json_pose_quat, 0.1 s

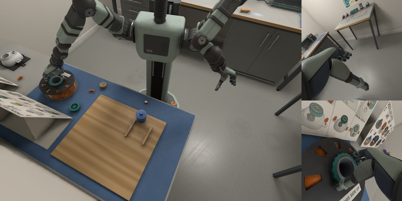R 371 -552 903, 0 -1 -100, 35 -94 1, 81, tips 12 -11 103, 19 88 104, 3 87 105, -11 81 102. L 330 378 1041, 25 16 -96, 54 -84 0, 81, tips 13 10 103, 18 -89 104, 3 -89 105, -11 -90 102. Base. Camera 900 116 1631, -57 -10 -82, -20 98 2
{"right": {"position": [0.371, -0.552, 0.903], "rotation": [0.003, 0.984, 0.180, -0.001], "gripper": 0.081, "thumb": [0.012, -0.011, 0.103], "index": [0.019, 0.088, 0.104], "middle": [0.003, 0.087, 0.105], "ring": [-0.011, 0.081, 0.102]}, "left": {"position": [0.330, 0.378, 1.041], "rotation": [0.043, -0.949, -0.278, -0.143], "gripper": 0.081, "thumb": [0.013, 0.010, 0.103], "index": [0.018, -0.089, 0.104], "middle": [0.003, -0.089, 0.105], "ring": [-0.011, -0.090, 0.102]}, "base": [0.000, 0.000, 0.000]}

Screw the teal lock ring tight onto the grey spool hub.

{"right": {"gripper": 0.080, "thumb": [0.013, -0.011, 0.103], "index": [0.018, 0.089, 0.104], "middle": [0.003, 0.089, 0.105], "ring": [-0.011, 0.088, 0.102]}}
